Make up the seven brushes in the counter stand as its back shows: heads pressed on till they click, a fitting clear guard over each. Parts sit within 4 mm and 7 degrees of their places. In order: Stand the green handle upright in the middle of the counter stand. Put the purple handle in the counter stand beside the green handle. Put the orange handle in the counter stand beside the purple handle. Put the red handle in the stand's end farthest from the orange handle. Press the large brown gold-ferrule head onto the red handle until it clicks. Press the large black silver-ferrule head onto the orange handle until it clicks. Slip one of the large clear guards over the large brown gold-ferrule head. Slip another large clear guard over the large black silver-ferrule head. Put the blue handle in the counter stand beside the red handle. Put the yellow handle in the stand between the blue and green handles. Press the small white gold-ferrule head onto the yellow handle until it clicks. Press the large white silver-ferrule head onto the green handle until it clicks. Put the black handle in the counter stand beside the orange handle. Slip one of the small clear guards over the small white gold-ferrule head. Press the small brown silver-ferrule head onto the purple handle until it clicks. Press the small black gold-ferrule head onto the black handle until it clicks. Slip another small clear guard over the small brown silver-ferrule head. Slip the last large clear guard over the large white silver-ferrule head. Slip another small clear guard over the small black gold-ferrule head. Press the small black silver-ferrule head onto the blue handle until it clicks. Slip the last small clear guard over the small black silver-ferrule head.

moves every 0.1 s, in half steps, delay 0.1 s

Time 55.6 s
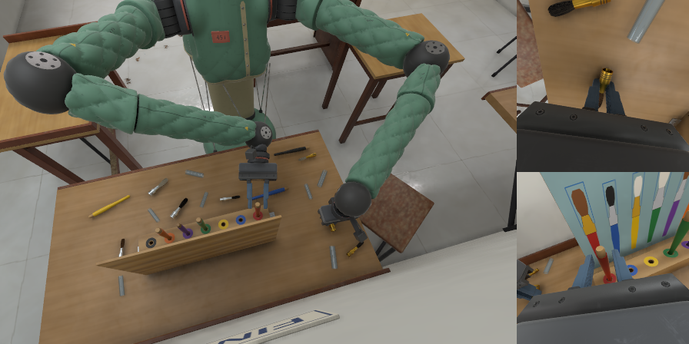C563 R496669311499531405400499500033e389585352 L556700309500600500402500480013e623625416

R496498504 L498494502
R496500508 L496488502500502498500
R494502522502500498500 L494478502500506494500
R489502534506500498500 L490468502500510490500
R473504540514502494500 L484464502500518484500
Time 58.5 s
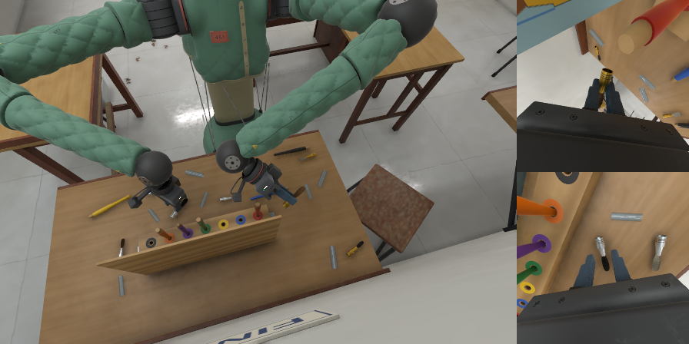C563 R427689320493599488414500552030e320603379 L520663316577552463497561579013e575578394

L468476505509522470500
L468478505509522470500
L472480504510520472500e440478489
L472480504511520470500
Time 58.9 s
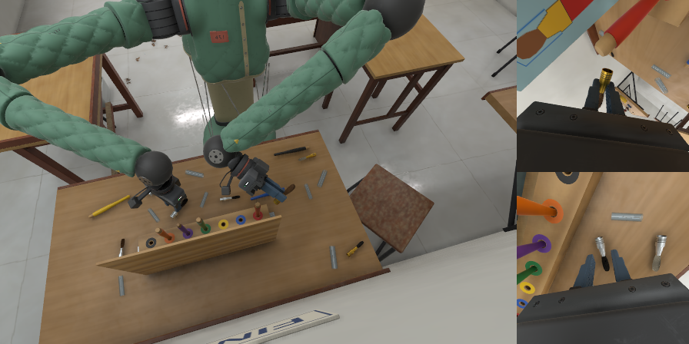C563 R427689319493599488414500552030e320603379 L514659316580539455519554582013e567573393

L472478502511520470500
L472482500511518470500
L474484498509518470500
L472486498509518468500
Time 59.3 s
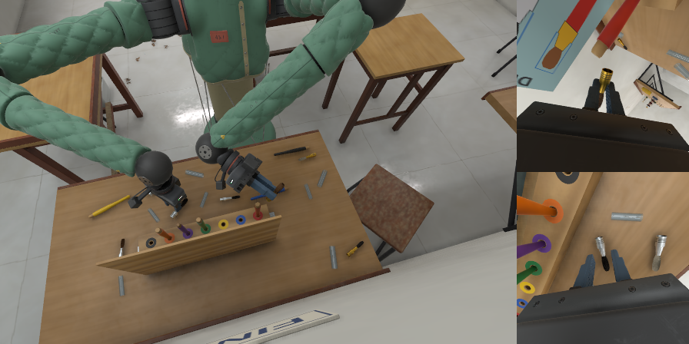C563 R427689320493599488414500552030e321603379 L508655316580525446542540581013e555566393

L474486498509518468500
L474486498509516468500e434486497
L476488496509516466500
L476490490509514468500
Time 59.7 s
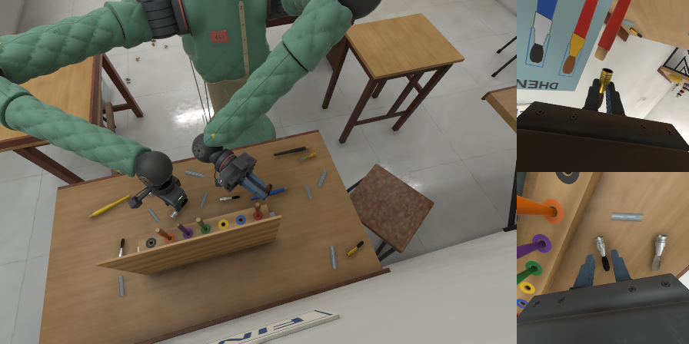C563 R428689319493599488414500552030e321603379 L502653315577510437560521577013e543561393

L478496488510514472500
L484500484506510478500
L490502486504506486500
L496502490
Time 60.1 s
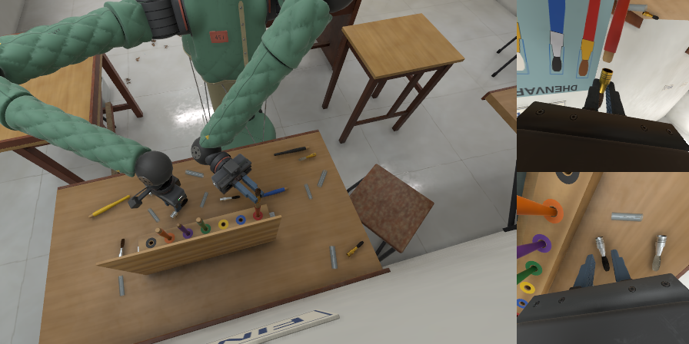C563 R427689320493599488414500551030e321603378 L497652312572498430570503572013e532559394

L502500498
hold
hold
hold
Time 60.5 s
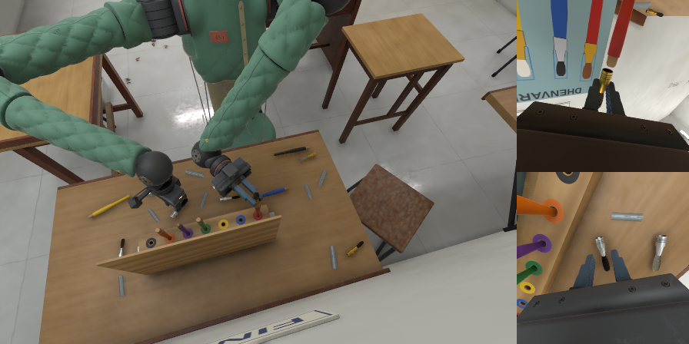C563 R428689319493599488414500551030e321603378 L497653310571497429571500571013e531560393

L500498502
hold
hold
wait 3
R506496504 L506496504
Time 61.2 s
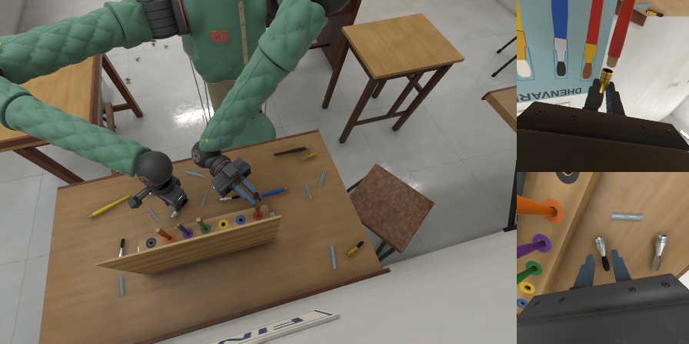C563 R428689320493599488414500552030e321603378 L497653310571497429571500571013e531560393

hold
hold
L502498502
hold
hold
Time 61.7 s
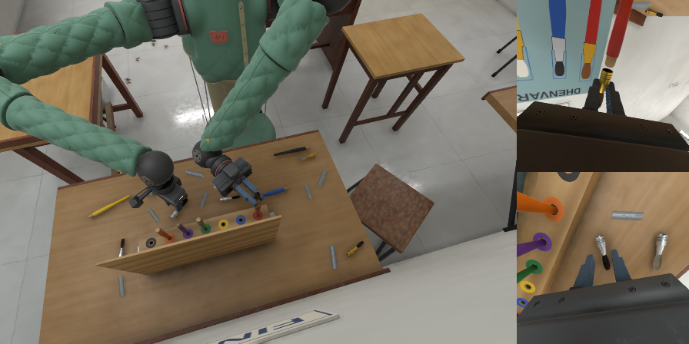C563 R428689320493599488414500551030e321603378 L497653310571497429571500571013e531560393

R502500502 L502498504
R502504502 L502502504498500500500
R502518502500500502500 L502506502
R502534502500498502500 L500510502498500502500
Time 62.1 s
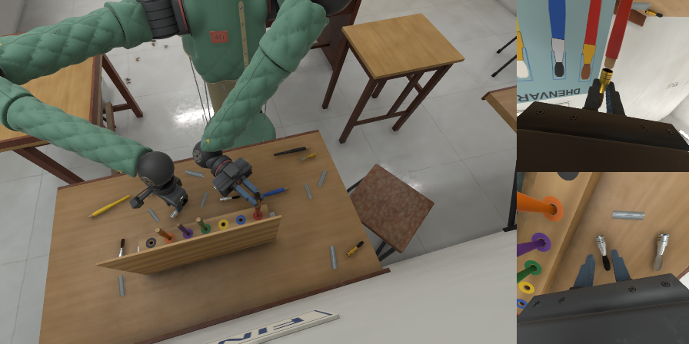C563 R428690320493599488414500551030e321603378 L497654310571497429571501571013e531560393

R502540502 L502510502
R502536504 L502506502
R502524504
R502508502
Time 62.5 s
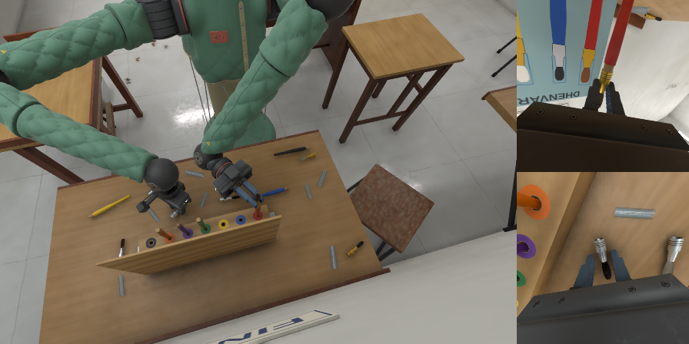C563 R428699320492599488414500551030e322606376 L497656310571497429571502571013e531562392

R500500502
hold
R500498502500500500470
R502498502
Re508498494
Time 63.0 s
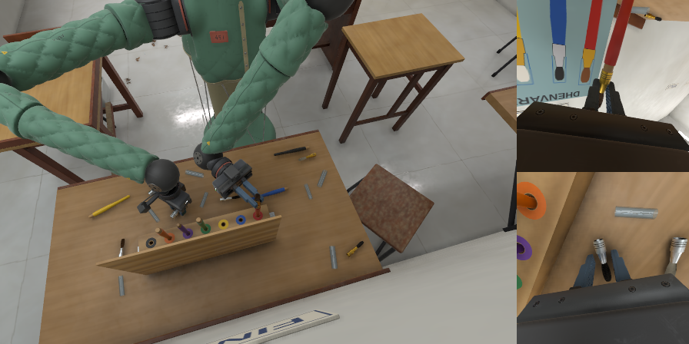C563 R428699320493599488414500551030e323607376 L497656310571497429571502571013e531562392

hold
hold
hold
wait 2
L502500504
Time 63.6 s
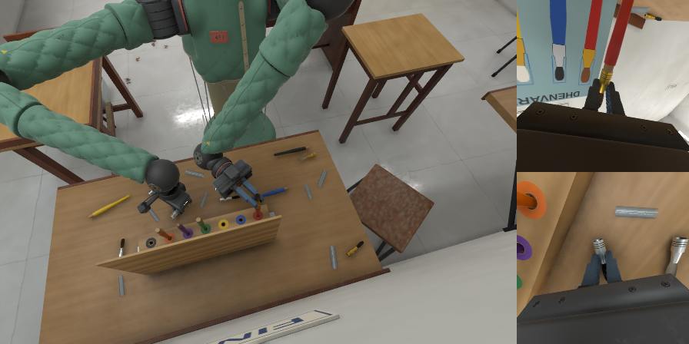C563 R429699320493599488414500551012e323606376 L497656310571497429571502571013e531562392

L502502504
L500508502
L500516502
L502520502e488524486
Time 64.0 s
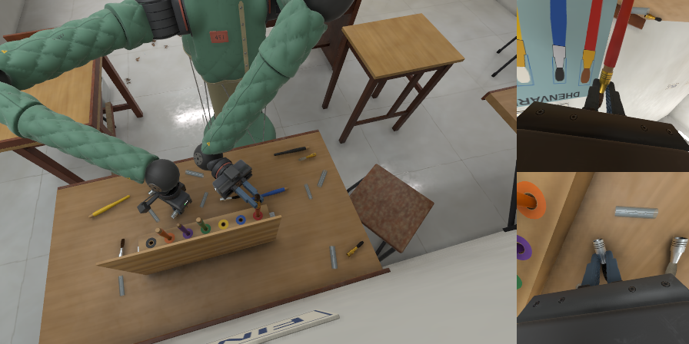C563 R428699320493599488414500551012e323606376 L497657310571496429571502571013e531563392

L502520504
L502522504
L502520502
hold
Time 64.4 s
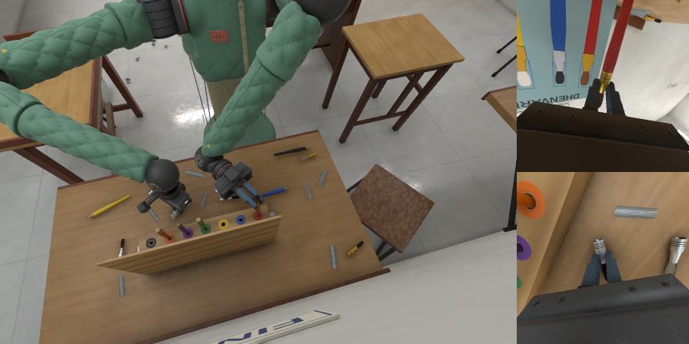C563 R428699320493599488414500551012e323606376 L497659310571495429571502571013e529564390

hold
L502508504
L502502504504502504517
L502500504
L500498504
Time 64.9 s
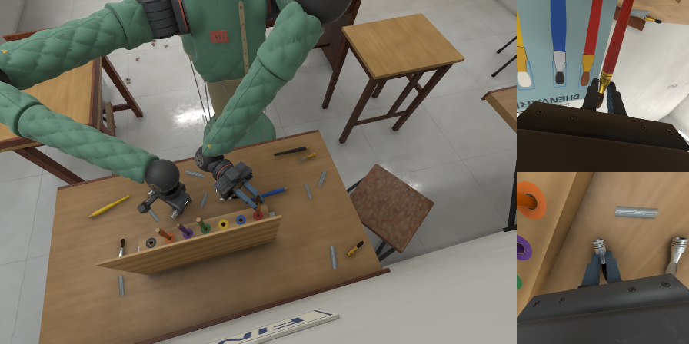C563 R429699320493599488414500551012e323606376 L497659310570495429571502570027e529564391

hold
R500496504
R500494504 L500494506
R500488502 L498496508
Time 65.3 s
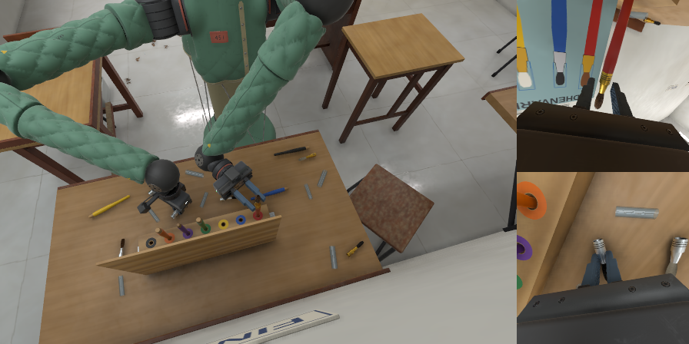C563 R428699320493599488414500551012e323606376 L497659310570497429571502570030e530564391

R502476500496504496500 L492496522500498502500
R502466496492512494500 L487496538498496506500
R500462494488520490500 L495494552496494514500
R502464492484524486500 L511496556494490522504
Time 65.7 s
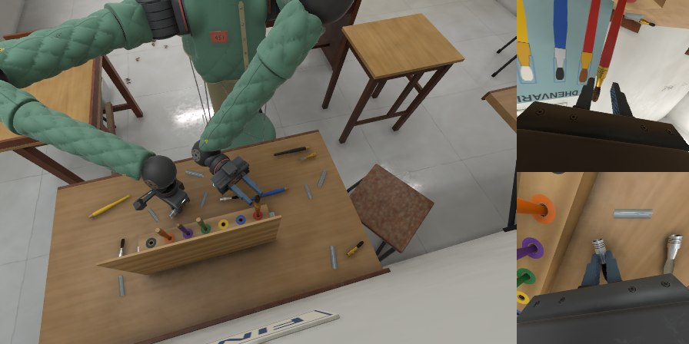C563 R428694319496599483418506557012e320606378 L495659317572500430569506572030e532563391

R502466488482528482500 L523498550493486530500e550514495
R502468488482530482500 L527502536493484534500
R502470488484530480500 L528502526493484534500
R500470490484530478500 L530506521491484534500e558526497
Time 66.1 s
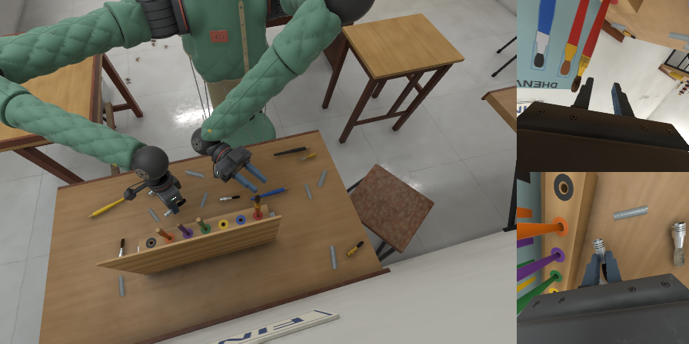C563 R429688316503596472432522570012e316606382 L499659325577512437560523577034e541564392

R498468490484528478500 L532504517491482534500e534504505
R498468490484528478500 L530504513491482532500e526496508
R498468490484528476500 L532502509491480532500e542510503
R500470490486528474500 L536508507493480534500e560528501
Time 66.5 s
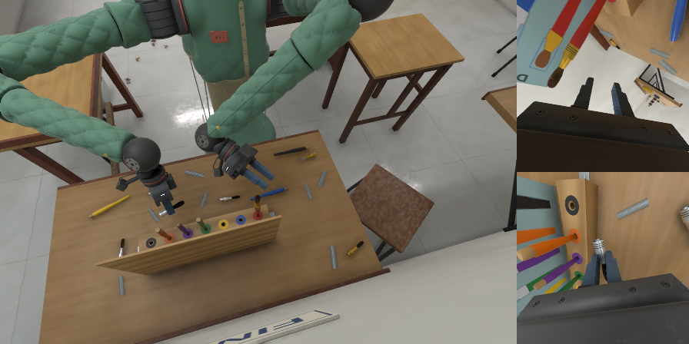C563 R428682313511591460453540579012e310608387 L505660328579527446542541581034e551564394

R502470490488526474500 L540510501493480534500
R500472490488524474500 L538508497491480532500
R496472490488526472500e480512520 L538508493491478532500
R498470492488524472500 L534510491493478530500
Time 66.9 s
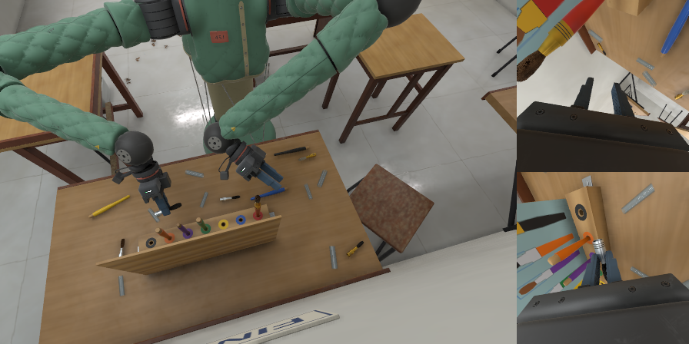C563 R428676311519584449478555581012e305612392 L514663327578544456517553583034e566568395

R498470492489524470500 L538508489493478530500
R498472492489522470500 L540510487491478530500
R498474492489522470500 L540512481491478530500
R500472492489522468500 L540512479493476530500e544540503
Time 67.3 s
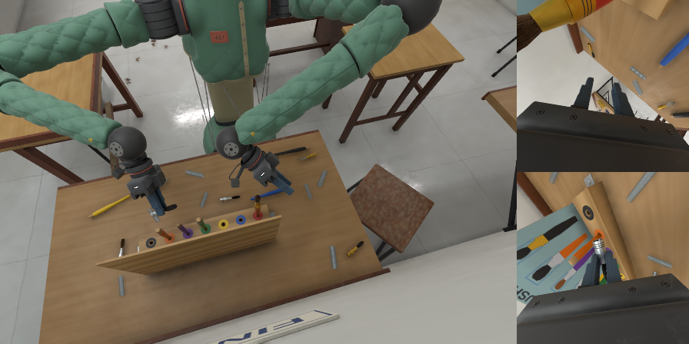C563 R427671309527574438505563578012e300615397 L521665324573558465491559580034e579575398

R500474490491520466500 L538512477493476530500e542538505
R498474490491520466500 L538512475493476530500e542542505
R500476492493518466500 L538516473492476528500e538546503
R500476490493518466500 L540514471494474528500e532544501
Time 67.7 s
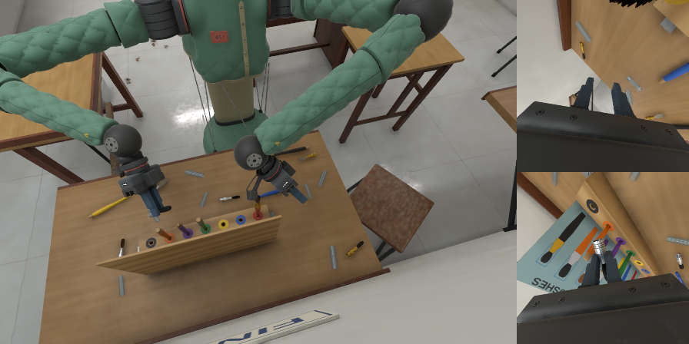C563 R426666306533563430533562571012e297618402 L529669319564572474464558573034e590582400

R500476490493516466500 L537514469494474528500
R500476490493514466500 L535514467494474528500
R500476490493514464500 L535516465494472528500
R502476490493514462500 L533514463494472528500
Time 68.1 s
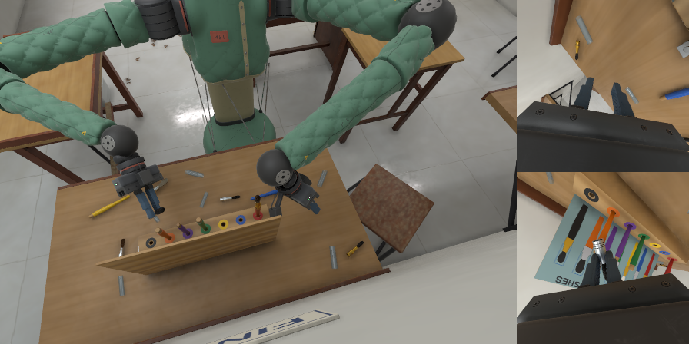C563 R426661303539550423556554563012e294622405 L537672311552584483439550561034e598590402

R504478490495512462500 L533516463496472526500e520562496
R504478488495510462500 L533516463496472526500
R502480486495510462500 L531518463496472526500
R502478486495510462500 L529516459496472526500
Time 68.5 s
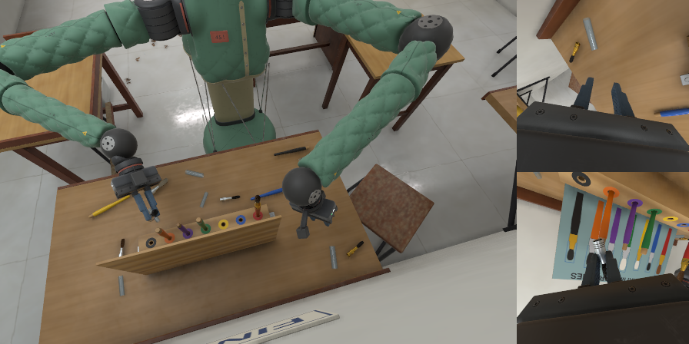C563 R427657300544536418574537556012e293626407 L544676303537592491419538544034e604600403

R504480488497508462500 L525516460498472526500
R506480486497506462500 L525518460498470526500
R506482484497504462500e508516488 L525518460498470526500
R508484482497504464500 L523520458500472526500
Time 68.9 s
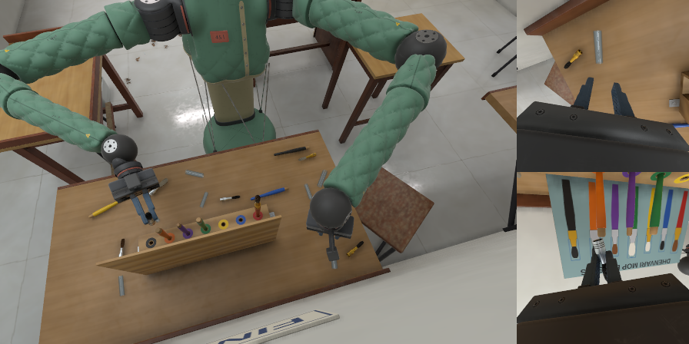C563 R427654297548521415584516551012e292630408 L549681294520598496405521524034e606609403

R510490484498502472500 L521520458500472524500e478540478
R510498486498502480500 L521524456500472522500
R506498490 L515524464500480516500
R504496496 L512524474500488512500
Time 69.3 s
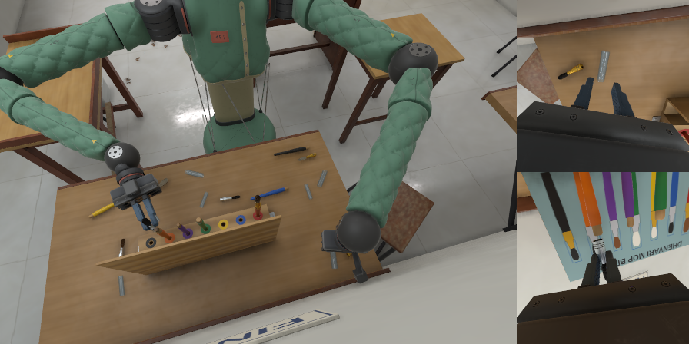C563 R429653293549511414587501550012e294634406 L554686284504600500400504505034e604616400

R504496502500500500500 L506514488498494506500
L504504498
hold
hold
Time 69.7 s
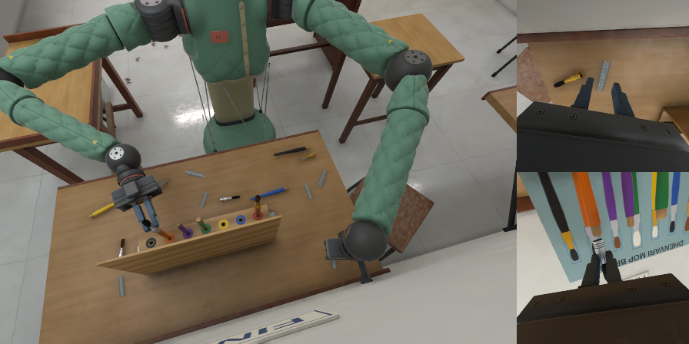C563 R429653293549511414587500550012e294634405 L555689281500600500400500501034e603620399

hold
hold
hold
hold
R502498502500500498500 L500500502
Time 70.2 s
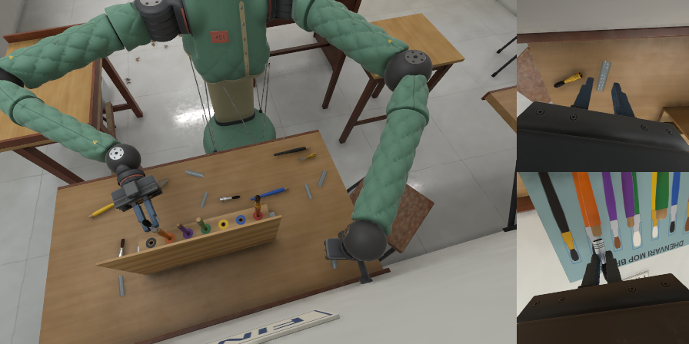C563 R429653292549511414587500550012e294634405 L555689281500600500400500501034e603621399

R502502502 L500506502
R502508502502500498500 L502522502
R502510504502500498500 L502536502
R502508504 L502540502
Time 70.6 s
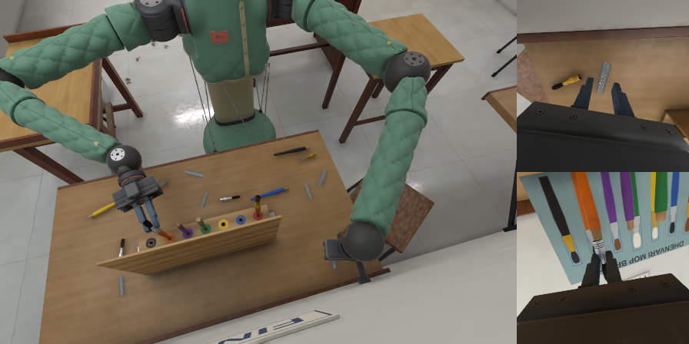C563 R429655293549512414587498550012e294635405 L555694281500600500400500501034e602623399

L500532502500500500500
R500500502 L500520502e480516486
L500510502
hold
